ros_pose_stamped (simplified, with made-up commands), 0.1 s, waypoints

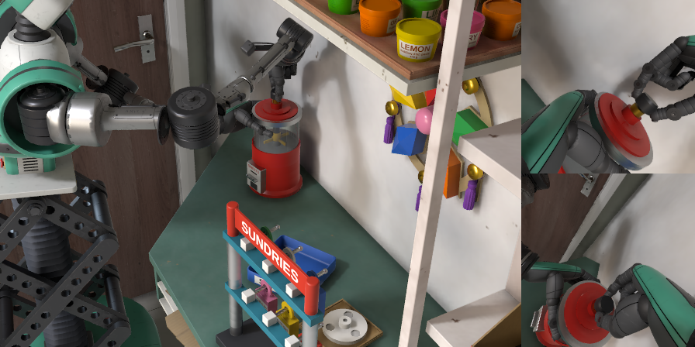R 572 -41 270, 2 0 -100, 6 100 0, 12, tips 17 28 124, 16 66 126, 7 44 64, -10 41 57, -22 41 52. L 568 -40 190, 84 -51 -17, -52 -85 0, 96, tips 14 14 122, 21 -111 120, 4 -110 124, -13 -110 120, -29 -104 102. Base. Camera 72 -1568 1147, 24 79 -57, 96 -29 0
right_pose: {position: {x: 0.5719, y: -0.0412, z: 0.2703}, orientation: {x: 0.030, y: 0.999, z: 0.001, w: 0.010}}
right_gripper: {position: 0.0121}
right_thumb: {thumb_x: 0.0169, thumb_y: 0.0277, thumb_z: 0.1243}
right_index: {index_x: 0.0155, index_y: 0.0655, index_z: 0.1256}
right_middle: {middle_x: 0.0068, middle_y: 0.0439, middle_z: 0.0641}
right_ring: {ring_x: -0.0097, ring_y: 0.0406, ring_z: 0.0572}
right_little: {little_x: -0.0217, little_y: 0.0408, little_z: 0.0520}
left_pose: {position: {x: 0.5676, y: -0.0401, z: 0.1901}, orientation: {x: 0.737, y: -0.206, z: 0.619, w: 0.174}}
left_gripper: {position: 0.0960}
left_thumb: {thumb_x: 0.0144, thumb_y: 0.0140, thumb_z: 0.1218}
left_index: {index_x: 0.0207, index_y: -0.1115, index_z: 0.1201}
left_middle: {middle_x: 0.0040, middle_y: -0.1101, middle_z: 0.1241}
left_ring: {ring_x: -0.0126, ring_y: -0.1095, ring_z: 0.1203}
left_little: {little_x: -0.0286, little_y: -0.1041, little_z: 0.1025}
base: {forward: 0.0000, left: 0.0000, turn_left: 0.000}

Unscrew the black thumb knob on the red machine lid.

right_pose: {position: {x: 0.5712, y: -0.0409, z: 0.2717}, orientation: {x: -0.152, y: 0.988, z: 0.005, w: 0.007}}
right_gripper: {position: 0.0000}
right_thumb: {thumb_x: 0.0165, thumb_y: 0.0458, thumb_z: 0.1191}
right_index: {index_x: 0.0182, index_y: 0.0461, index_z: 0.1195}
right_middle: {middle_x: 0.0068, middle_y: 0.0449, middle_z: 0.0630}
right_ring: {ring_x: -0.0098, ring_y: 0.0408, ring_z: 0.0570}
right_little: {little_x: -0.0216, little_y: 0.0416, little_z: 0.0505}
left_pose: {position: {x: 0.5666, y: -0.0399, z: 0.1897}, orientation: {x: 0.737, y: -0.204, z: 0.620, w: 0.175}}
left_gripper: {position: 0.0947}
left_thumb: {thumb_x: 0.0120, thumb_y: -0.0109, thumb_z: 0.1257}
left_index: {index_x: 0.0212, index_y: -0.1058, index_z: 0.1219}
left_middle: {middle_x: 0.0047, middle_y: -0.0934, middle_z: 0.1258}
left_ring: {ring_x: -0.0117, ring_y: -0.0994, ring_z: 0.1229}
left_little: {little_x: -0.0283, little_y: -0.1005, little_z: 0.1047}
base: {forward: 0.0002, left: 0.0000, turn_left: 0.000}
